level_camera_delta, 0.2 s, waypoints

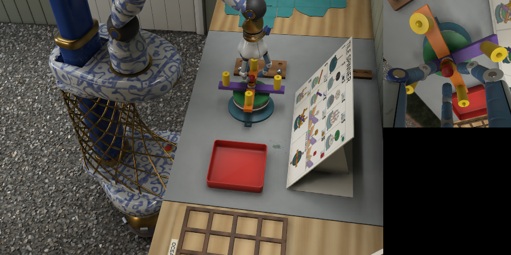R 119 1075 1215, -1 100 0, 41 0 -91, 38, tips 0 -28 146, 23 13 146, -23 13 146. Base. Camera 1228, -5 73 68, 100 7 0

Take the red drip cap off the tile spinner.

R499511500500503500503t500499500i502501501m498501501 B500500501
